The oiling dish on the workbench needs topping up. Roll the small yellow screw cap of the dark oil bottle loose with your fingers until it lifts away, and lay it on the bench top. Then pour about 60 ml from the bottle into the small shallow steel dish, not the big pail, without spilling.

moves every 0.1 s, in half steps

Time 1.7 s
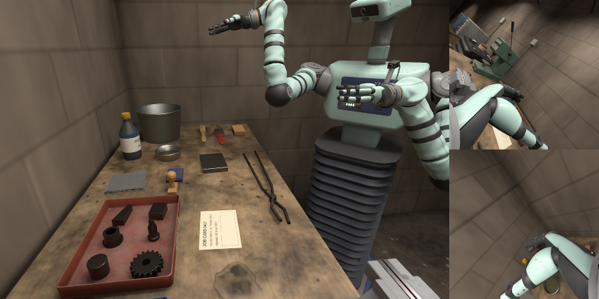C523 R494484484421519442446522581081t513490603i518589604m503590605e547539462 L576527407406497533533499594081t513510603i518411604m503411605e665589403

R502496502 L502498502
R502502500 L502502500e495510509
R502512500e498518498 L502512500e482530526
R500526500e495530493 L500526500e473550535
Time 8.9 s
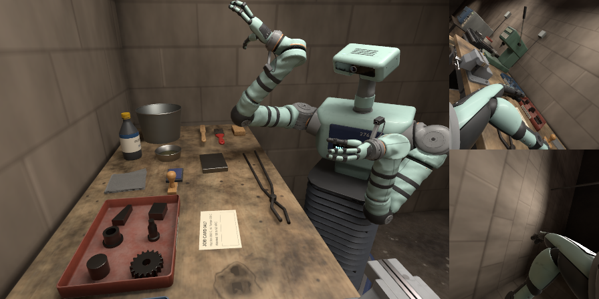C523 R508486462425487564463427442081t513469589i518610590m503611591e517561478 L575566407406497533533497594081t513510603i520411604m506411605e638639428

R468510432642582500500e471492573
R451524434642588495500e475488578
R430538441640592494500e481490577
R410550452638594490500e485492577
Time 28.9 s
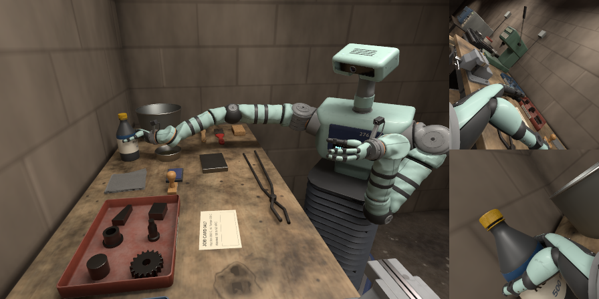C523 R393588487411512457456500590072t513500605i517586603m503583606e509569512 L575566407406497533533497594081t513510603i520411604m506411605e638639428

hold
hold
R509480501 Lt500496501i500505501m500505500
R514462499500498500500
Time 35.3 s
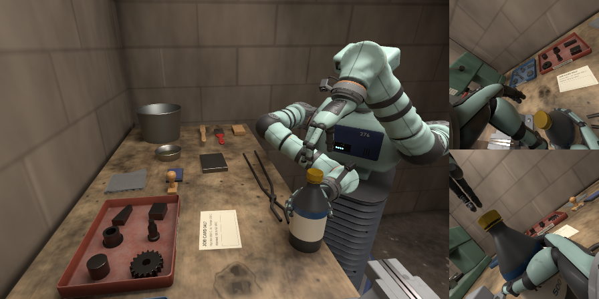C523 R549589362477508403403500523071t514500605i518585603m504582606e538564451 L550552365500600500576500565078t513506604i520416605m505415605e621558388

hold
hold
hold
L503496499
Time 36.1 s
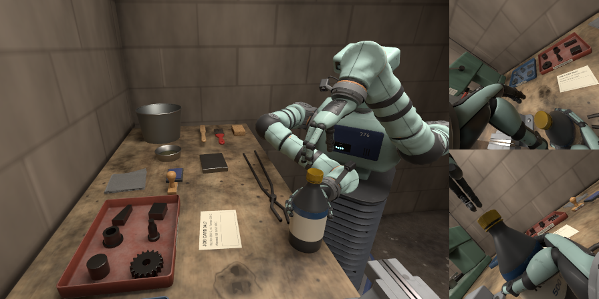C523 R549589362477508403403500523071t514500605i518585603m504582606e538564451 L550552365500600500576500565078t513506604i520416605m505415605e621558388

R501512503 L502498501499506502500t500499500m500501500
R501518503 L502500501499512502500
R502518501t501546494i498473502m500482498 L502502501500518500500
L500504500500526500500
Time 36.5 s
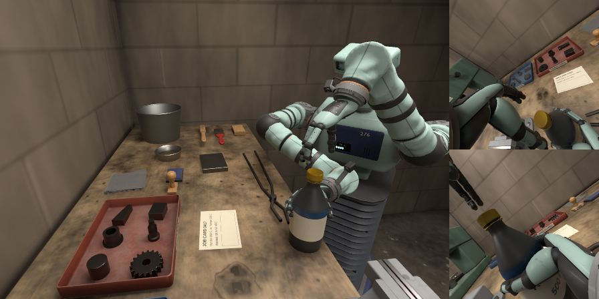C523 R549589362477508403403499523071t517500605i520585603m505583606e538565451 L550552365500600499583501556076t513505605i520416605m505416605e622558387

L500504500500530500500
L501504498500532500500
L501504498500534500500
L500504500500534500500
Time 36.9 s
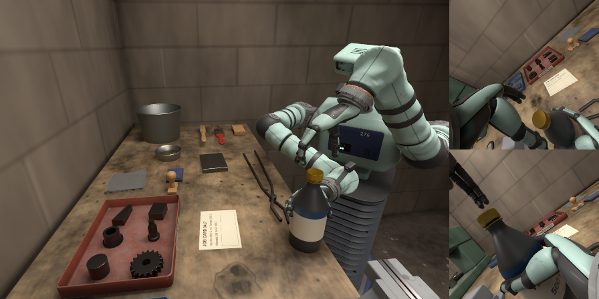C523 R549589362477508403403499523071t517501605i521585603m506583606e538565451 L550554365499600499593501536076t513505605i520416605m505416605e623560385

L500504500500532500500
L500504500500532500500
L500504500501534498500
L500502500500534500500
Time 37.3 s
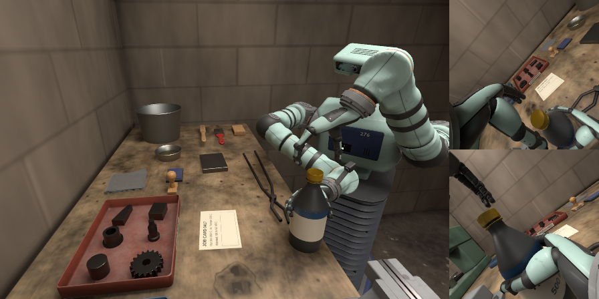C523 R549589362477508403403499523071t517501605i521585603m506583606e538565451 L549555365500600500600500508076t513505605i520416605m505416605e623559386

L502502501500534500500
L502504501500532500500
L500504500500530500500
L500504500500528500500
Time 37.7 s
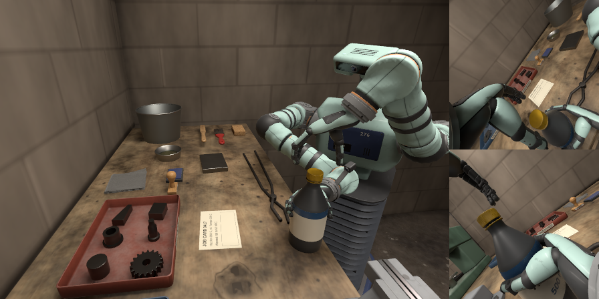C523 R549589362477508403403499523071t517501605i521585603m506583606e538565451 L549556365499600500599501486076t513505605i520416605m505416605e622556387

L502502501500522500500
L502502501500514500500
hold
hold
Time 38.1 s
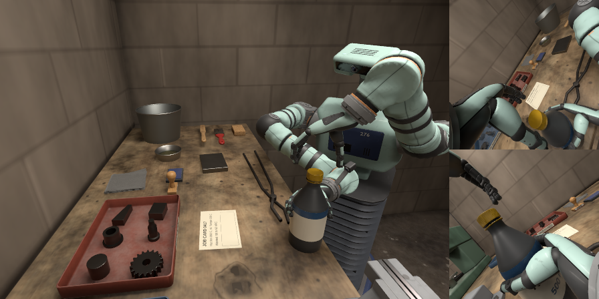C523 R549589362477508403403499523071t517501605i521585603m506583606e538565451 L549557365499600500597501474076t513505605i520416605m505416605e622554388

hold
hold
L501500498
L501502498
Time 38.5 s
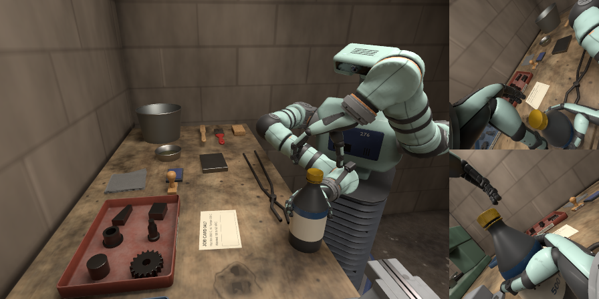C523 R549589362477508403403499523071t517501605i521585603m506583606e538565451 L549557365499600500597501475076t513505605i520416605m505416605e622554388

hold
L500500500
hold
hold
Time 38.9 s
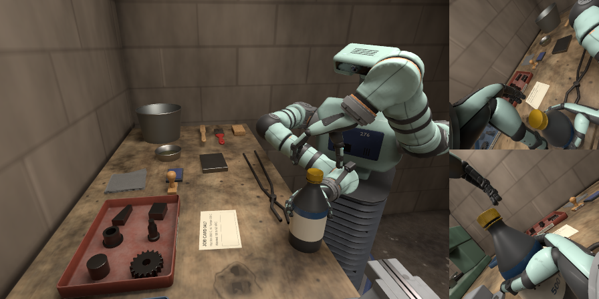C523 R549589362477508403403499523071t517501605i521585603m506583606e538565451 L549557365499600500597501475076t513505605i520416605m505416605e622554388

R502518501 L503510499t500497500i500503500m500503500
R500520500 L503522499t500492500i500508500m500508500
R500524500 L502524501t500495500i500504500m500501500
R500526500 L502522501501500498500t500487501i500506501m500506500
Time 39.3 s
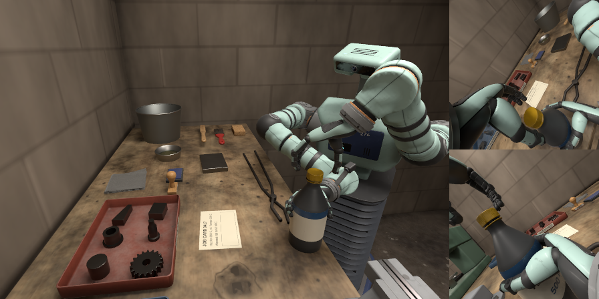C523 R549590362477508403403499523071t519501605i522586603m506583606e538565451 L550561365499600500597501475065t513499605i520422605m505420605e622559387

L501522498t500499500i500502500m500502500
L499518497t500497500i500504500m500505500
L499510497t500499499m500505500
Li500503500
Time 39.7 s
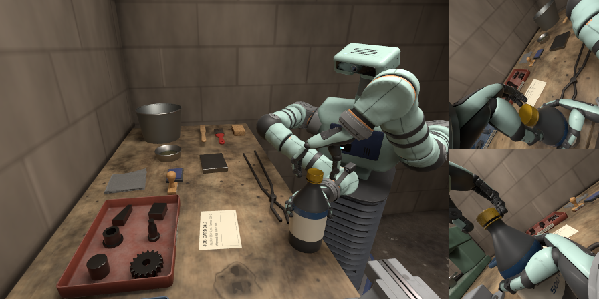C523 R549590362477508403403499523071t520500605i522586603m507583606e539565451 L550564365500600500597500475055t513494605i520426606m505426605e622562386

Lt501482499i500509500m500509499
Lt500499500i500501500m500502500
Lt500496500i500504500m500505500
Lt499497500i500505500m500505501
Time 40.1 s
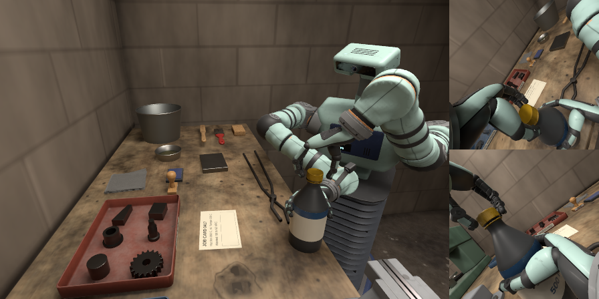C523 R549590362477508403403499523071t520500605i522585603m507583606e539565451 L550564365500600500597500475044t513487605i520431606m505432605e622562386

Lt500497500i500504500m500505500
Lt500496500i500505500m500505500
Lt500496500i500506500m500505500
Lm500505500
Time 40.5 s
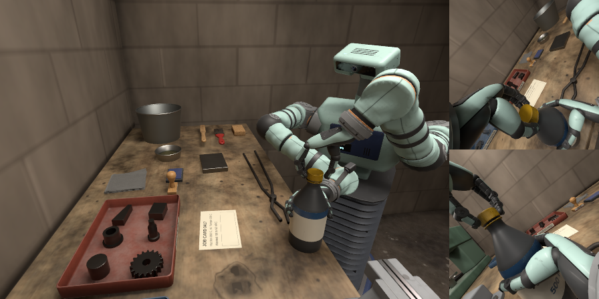C523 R549590362477508403403499523071t520500605i522585603m507583606e539565451 L550564365500600500597500475032t513482605i520438606m505437606e622562386

Lt500496500i500506500m500500499
Lt500496500i500502500m500499500
Lt500496500
Lt501484495i499511497m500510497
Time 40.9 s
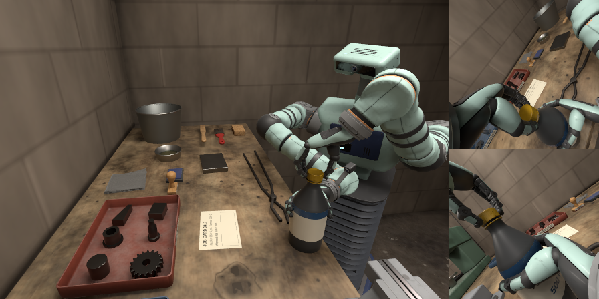C523 R549590362477508403403499523071t520500605i522586603m507583606e539565451 L550564365500600500597500475029t513480605i520439606m505437606e622562386

Lt503468486i498520493m499519493
Lt506457475i497527489m499524489
Lm499523490
Li496526490
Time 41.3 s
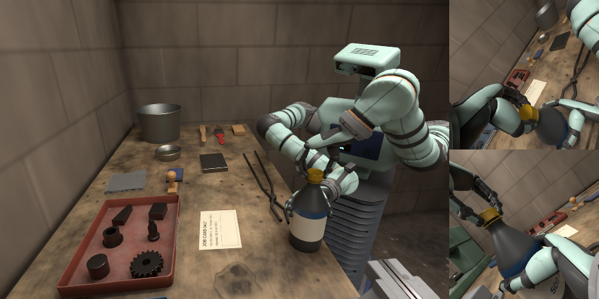C523 R549590362477508403403499523071t520500605i522586603m507583606e539565451 L550564365500600500597500475024t513477604i520441605m504440605e622562386

Lm500523490
hold
L499500497500498500500
L499500497500484500500
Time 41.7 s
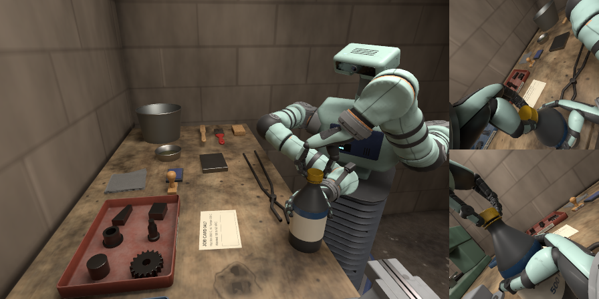C523 R549590362477508403403499523071t520500605i522585603m507583606e539565451 L550564365500600500597500476025t511478604i515441605m506440605e622562386

L499500497500470500500
L499500497502464501500
L498500496502462501500t510457474
L499500495500462500500
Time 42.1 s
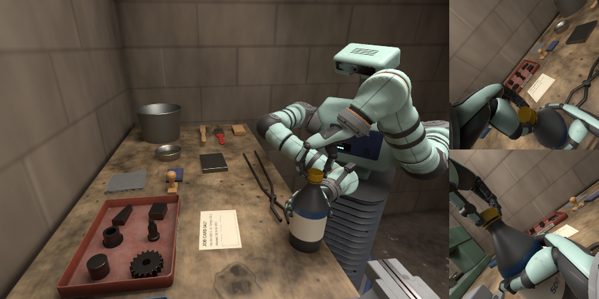C523 R549590362477508403403499523071t520500605i522585603m507583606e539565451 L549564366499600500600501501025t504479603i516443605m507440605e623567384

L499500495502462501500
R502524501499502495500 L499500495501462503500t517456475
L500500493501462503500
L500500493501462503500t522456474i501522491m497523489e496510502
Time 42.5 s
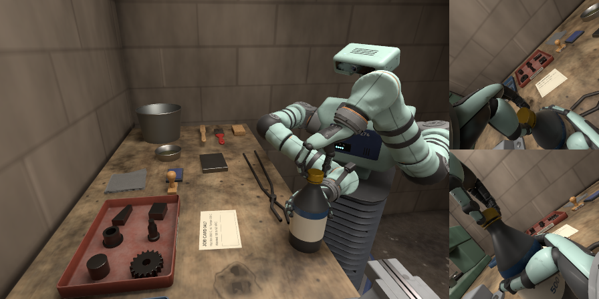C523 R549590362477508403403499523071t519500605i522585603m507583606e539565451 L549564367497600501596502527023t501478603i517446605m508440605e624570383

L500500493501462503500
L499500495502462504500t522456473i498518492m495524489
L497500498502462504500t522457473i492513494m493526487
L494500499500462504500
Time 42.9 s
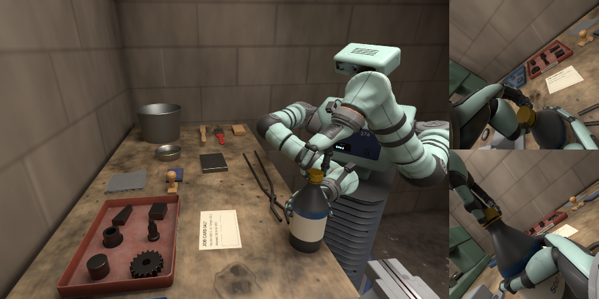C523 R549590362478508403403499522071t520501605i522586603m507583606e538565451 L548564366494600501585504552019t499476602i522450604m507439605e624572384

L496500495500462504500t526457473i494515493m496527487
L498500492500460504500
L498500492500460504500t528457473m500526488
L501500491500460504500m498527487
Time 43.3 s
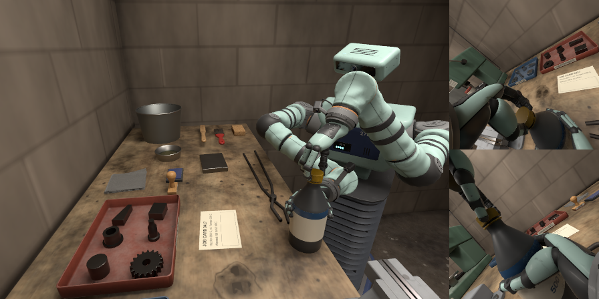C523 R549590362478508403402499522071t520500605i522586603m507583606e538565451 L548564366491600499569507572018t496475601i521451604m504439605e622573385

L502500489500460504500
L505500487498458503500t529458474m501526488
L507500488498460503500
R499524502 L507500488499474502500t528458474i495516492m502525488
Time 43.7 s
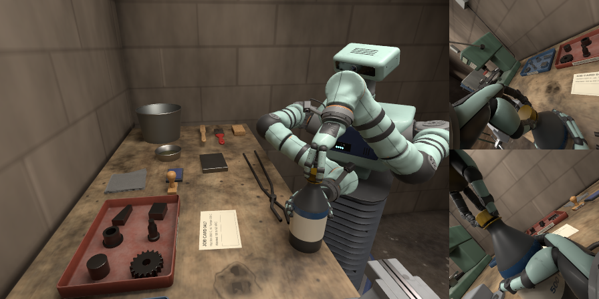C523 R549590362478508403402499522071t520501605i522586603m507583606e539565451 L549564366489599496550509586022t511477604i522444605m498441605e620572387

Lt516457472i495525488m506518492
Lt504460476m506513495
L495500501500498500500t495465480
R502524501 Lt490467481i499529487m503511494
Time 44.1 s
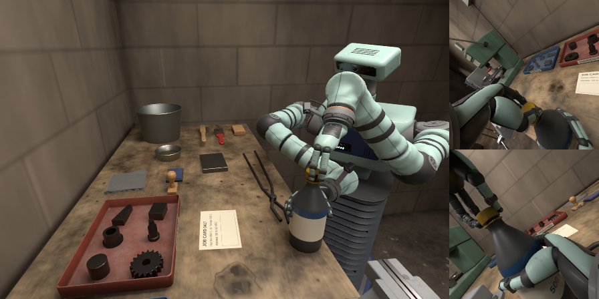C523 R549590362477508403403500523071t521501605i522586603m507583606e538565451 L550564364489599494546510588015t533472601i518441605m502448603e620572387

L498500499500500500500
Lt488465480m502512493
hold
Lt487464480i495528488m502513493
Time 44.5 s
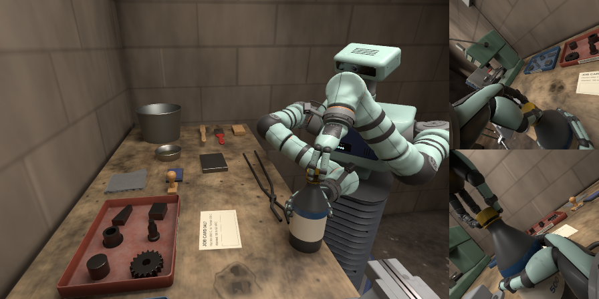C523 R549590362477508403403499523071t521501605i522586603m507583606e539565451 L550564364489599493546511588016t532473602i521442605m502447603e621573387

L498500499500500500500t486464479i495527488
hold
Lt487462478m502515492
hold
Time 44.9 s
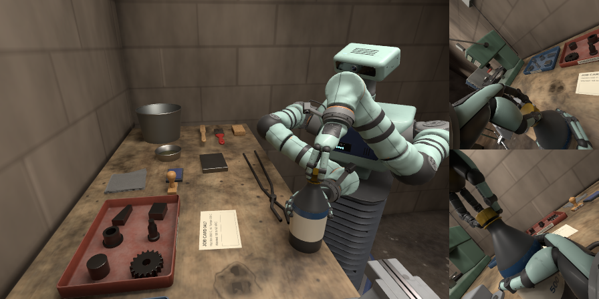C523 R549590362477508403403499523071t520501605i522586603m507583606e539565451 L550564364489599493546511588018t526474603i524443605m502445604e620573387

R499522502 Lt488462477i492525489m503517490
hold
Lt489461477i491523490m502520489
Lt498471488i490515494m498516494
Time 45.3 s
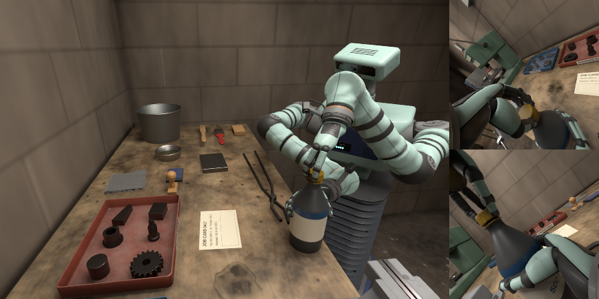C523 R549590362477508403403499523071t520501605i522586603m507583606e539566450 L549564365489599494546510588021t511477603i528449604m509438606e620572387

Lt506492498i497501499m496507498
L503502490t512500500i500496500m495504499
Lt509500499i501497500m498502499
Lt504500500i501498500m499500500
